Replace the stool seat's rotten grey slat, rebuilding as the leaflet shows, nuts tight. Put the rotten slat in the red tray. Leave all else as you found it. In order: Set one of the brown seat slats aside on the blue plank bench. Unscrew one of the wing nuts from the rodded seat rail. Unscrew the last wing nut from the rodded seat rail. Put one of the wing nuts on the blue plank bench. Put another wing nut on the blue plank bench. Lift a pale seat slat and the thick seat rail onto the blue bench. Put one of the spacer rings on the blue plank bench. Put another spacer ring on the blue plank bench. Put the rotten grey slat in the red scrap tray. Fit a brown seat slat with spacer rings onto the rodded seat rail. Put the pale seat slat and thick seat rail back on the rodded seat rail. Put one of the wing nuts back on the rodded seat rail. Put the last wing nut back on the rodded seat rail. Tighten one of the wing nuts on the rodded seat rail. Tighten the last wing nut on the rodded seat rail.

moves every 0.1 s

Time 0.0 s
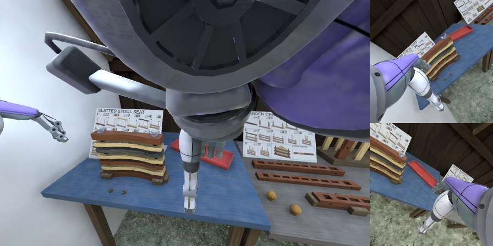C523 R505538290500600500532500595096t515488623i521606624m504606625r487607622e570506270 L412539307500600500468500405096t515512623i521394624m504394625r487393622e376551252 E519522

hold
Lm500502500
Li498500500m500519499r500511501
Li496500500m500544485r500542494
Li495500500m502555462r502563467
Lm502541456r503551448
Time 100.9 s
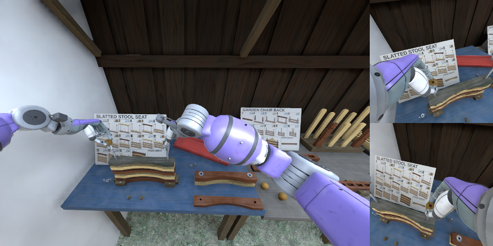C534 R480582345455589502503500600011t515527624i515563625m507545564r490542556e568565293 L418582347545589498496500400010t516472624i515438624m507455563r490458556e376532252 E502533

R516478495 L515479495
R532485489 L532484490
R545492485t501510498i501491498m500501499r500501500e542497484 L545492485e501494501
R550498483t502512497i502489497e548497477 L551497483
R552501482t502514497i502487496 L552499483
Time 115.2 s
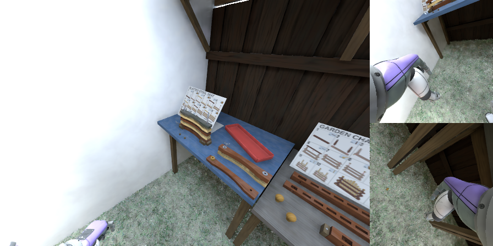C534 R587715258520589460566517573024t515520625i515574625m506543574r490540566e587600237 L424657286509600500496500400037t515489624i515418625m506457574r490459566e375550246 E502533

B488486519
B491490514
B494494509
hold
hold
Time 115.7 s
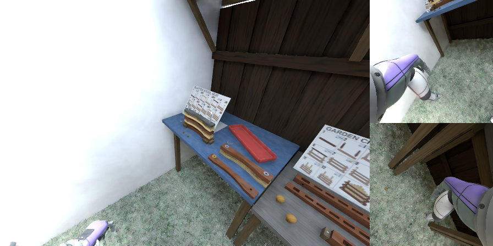C534 R587715258520589460566517573024t515520625i515574625m506543574r490540566e587600237 L424657286509600500496500400037t515489624i515418625m506457574r490459566e375550246 E502533

hold
hold
hold
hold
R500504497499500500500e499504495 L500504498499500500500e499504498
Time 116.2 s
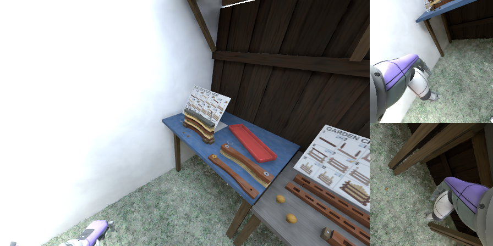C534 R587715258521589460566517573024t515520625i515574625m506543574r490540566e587600237 L425657286509600500496500400037t515489624i515418625m506457574r490459566e376550245 E502533

R499510494e499511489 L500511497e499511497
R499517492498500500500e499519487 L500518496498500500500e498518499
R500522495e499524489 L500523497e498523501
R501526498e496527491 L500526499e499526502
R500526501e495527492 L499526500e499526502
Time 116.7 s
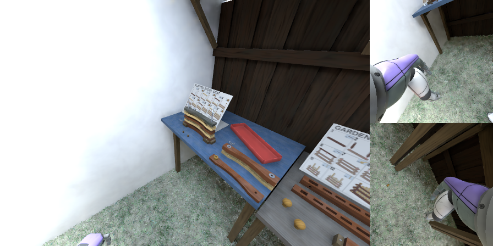C534 R586716246520588458566519572024t515520625i515574625m506543574r490540566e585602223 L424659276509600497496497400037t515489624i515418625m506457574r490459566e375552237 E502533

R500523501e498525493 L499523501e499523503
R500521502e500523494 L500520501e499521503
R501520503e500522495 L501519502e499520502
R500521502e499523494 L501520501e499521502
R500520502501500500500e499523494 L500520501501500500500e499521502
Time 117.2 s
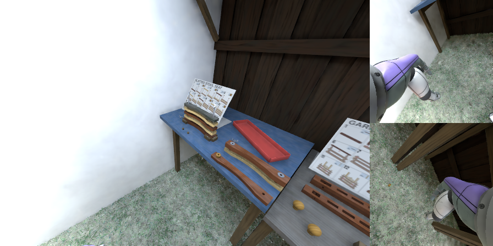C534 R586715239520588458566519572024t515520625i515574625m506543574r490540566e584602212 L424658269509600497496497400037t515489624i515418625m506457574r490459566e374551231 E502533

R499518503e500521494 L499518501e499519502
R500519503501500500500e498522494 L500519502e499520502
R500521502e496523493 L501520502e500521502
R500521502501500500500e495523492 L501520501501500500500e500521502
R500520502e494523492 L500520501e500520501
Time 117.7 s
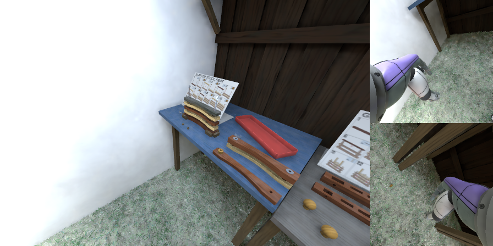C534 R586713236520589459566519573024t515520625i515574625m506543574r490540566e582601204 L424655265509600498496499400037t515489624i515418625m506457574r490459566e374549227 E502533

R500519503e493522492 L500519501e500520500
R500517503501500500500e493521490 L500517502e499518500
R500512503e493517488 L500512502501500500500e499513501
R500506502e492511490 L500506501e499507500
Re493504494 L500501501
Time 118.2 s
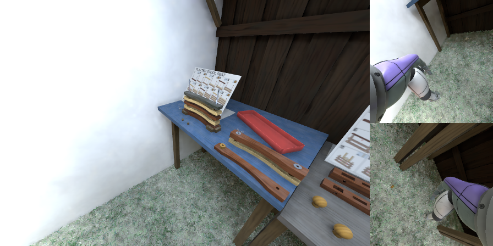C534 R586710235520589460566518573024t515520625i515574625m506543574r490540566e578601196 L424653263509600500496500400037t515489624i515418625m506457574r490459566e373547225 E502533

hold
hold
hold
hold
R500502499 L500502499
R500505499e496505498 L500505499e500505499
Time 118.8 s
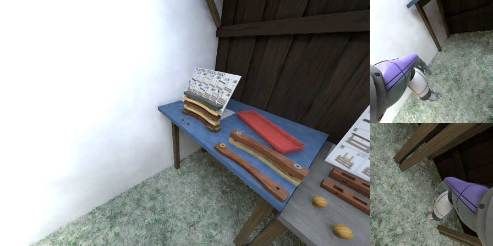C534 R586711235520589460566518573024t515520625i515574625m506543574r490540566e577601196 L424653263509600500496500400037t515489624i515418625m506457574r490459566e373547225 E502533

R500509499e494509495 L500509499e500509500
R500512498e494513495 L500512500e500512501
R500515499e494516496 L500515500e500515501
R500519499e493518497 L500519500e500518501
R501522499e492521499 L500523499e501522500
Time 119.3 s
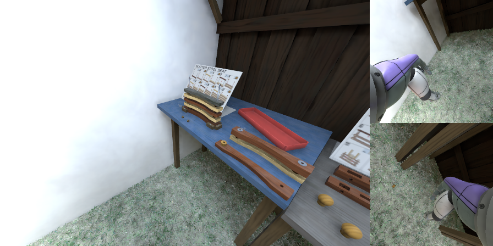C534 R586711233520589460566518573024t515520625i515574625m506543574r490540566e574601193 L424653261509600499496500400037t515489624i515418625m506457574r490459566e373547223 E502533

R500525500e491522502 L500525500e501524499
R500526500e491522503 L500525500e501524499
R500522500e494520501 L500522500e501521500
R500520500e496519500 L500521500499500500500e500520501
R500519500e497519500 L500520500e500519502
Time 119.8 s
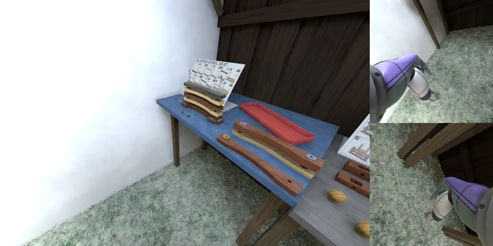C534 R586713230520589460566518573024t515520625i515574625m506543574r490540566e570602191 L424655259509600499496499400037t515489624i515418625m506457574r490459566e374549221 E502533

R500521500e496520500 L500521500e500520502
R500521500e496520500 L499521500e500520502
R500522500e496521501 L500521500e500521502
R500522500e496521502 L500522500e500522502
R500521500e496520501 L500521500e500521502
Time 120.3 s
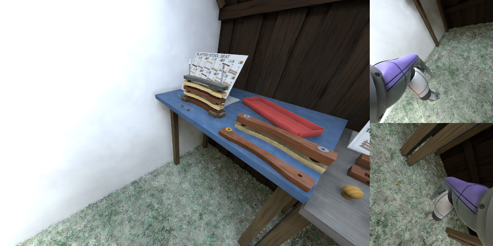C534 R586713228520589460566518573024t515520625i515574625m506543574r490540566e568603189 L424655256509600499496499400037t515489624i515418625m506457574r490459566e374550220 E502533

R500520500e497520500 L500520500e500520503
R500520500e498520500 L500520500e500520504
R499519500e498519500 L500519500e500519504
R500520500e497520500 L500520500e500520504
R500522500e497521501 L500522500e500521504
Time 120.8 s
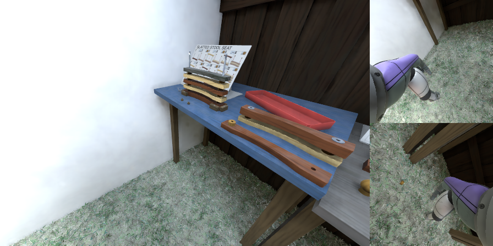C534 R586712224520589460566518573024t515520625i515574625m506543574r490540566e566601186 L423655253509600499496499400037t515489624i515418625m506457574r490459566e373548218 E502533

R500522500e497521501 L500522500e500521505
R500521500e497521500 L500521500e500521505
R500519500e498520499 L500519501e500519506
R500521499e498521500 L500522500e500521505
R500521500e498521500 L500522500e500521506
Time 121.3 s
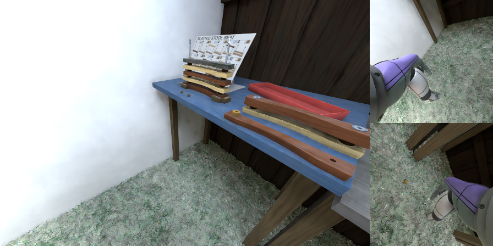C534 R585711220520589460566518573024t515520625i515574625m506543574r490540566e565599182 L423654249509600499496499400037t515489624i515418625m506457574r490459566e373546217 E502533

R500522500e497522501 L500522500e500521506
R500521500e497521500 L500520501e500520507
R500520501e497521501 L500520501e500520507
R500519501e497520500 L500520500e500519507
R500520501e497520500 L500520500e500520507
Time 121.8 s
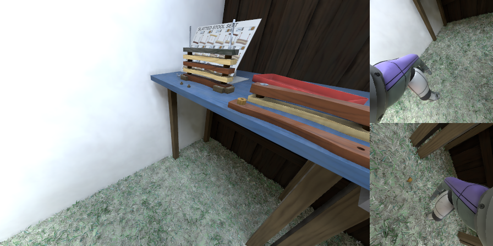C534 R585710216520589460566518573024t515520625i515574625m506543574r490540566e563598178 L423652245509600499496499400037t515489624i515418625m506457574r490459566e373544216 E502533

R500520500e497520500 L500519500e500520507
R500520501e496520501 L500520500e500520506
R500520501e496520501 L500520500e500520506
R500520501e496520501 L500520500e500520505
R500520500e496520501 L500520501501500500500e500521505
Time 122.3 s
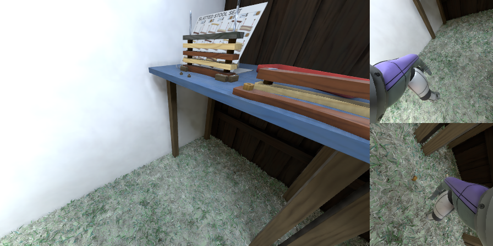C534 R585708213520589460566518573024t515520625i515574625m506543574r490540566e561596174 L423650241509600499496499400037t515489624i515418625m506457574r490459566e373542215 E502533

R500520501e495520502 L500521501e500521505
R500520501e494519503 L500520501e500520504
R500519501e493518503 L500519500e500519502
R500516500e494516501 L500515500e500516503
R500513500e494513500 L500512499e500513502
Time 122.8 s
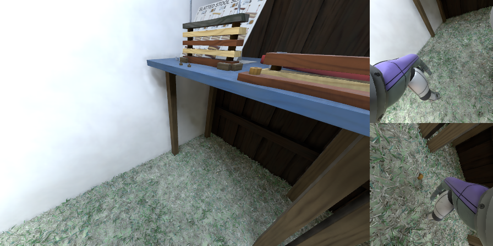C534 R585708210520589460566518573024t515520625i515574625m506543574r490540566e558595172 L423650238509600500496500400037t515489624i515418625m506457574r490459566e373542214 E502533

R501509500e493508500 L500509500e501509500
R500505500e493504501 L500505500
hold
hold
L500501500
hold
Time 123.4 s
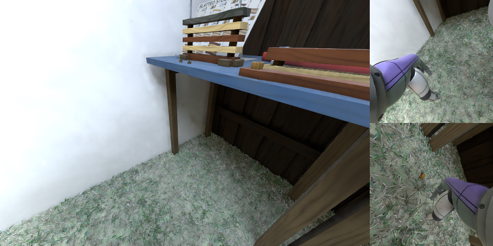C534 R585708209520589460566518573024t515520625i515574625m506543574r490540566e555595172 L423650238509600500496500400037t515489624i515418625m506457574r490459566e373542214 E502533

hold
R501501512500498498500e504504507
R502502524499495495500e510508516
R503503534498493493500e514512526
R503504541498492492500e511514532
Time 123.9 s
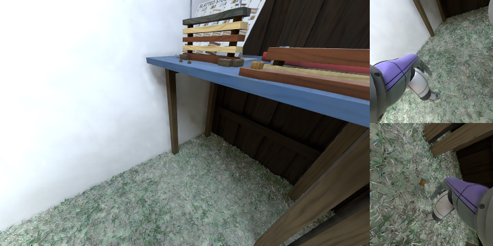C534 R586708218528587460563515577024t515520625i515574625m506543574r490540566e559598178 L423650238509600500496500400037t515489624i515418625m506457574r490459566e373542214 E502533

R504504544498492492500e509514536
R504505541498492492500e504513537
R503511530498494494500e498512535
R501516518499496496500e494510532
R500511507e495505519
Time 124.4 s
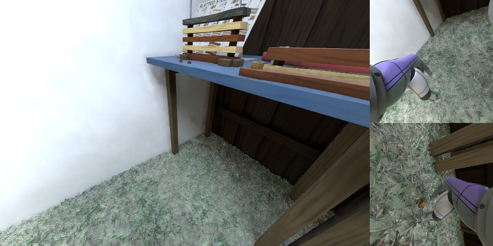C534 R589713236544581462554510583024t515520625i515574625m506543574r490540566e560605197 L423650238509600500496500400037t515489624i515418625m506457574r490459566e373542214 E502533

R500504503e498501506
hold
R500500500
hold
hold
R501505500
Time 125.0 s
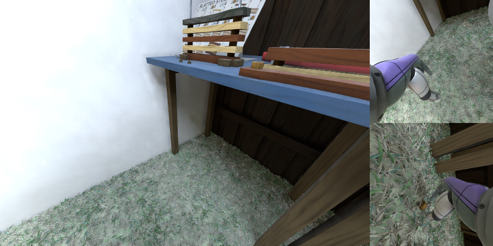C534 R589714236544582462554510584024t515520625i515574625m506543574r490540566e559605198 L423650238509600500496500400037t515489624i515418625m506457574r490459566e373542214 E502533

R502509500
R501511501
R500511500
R499510500
R499509500
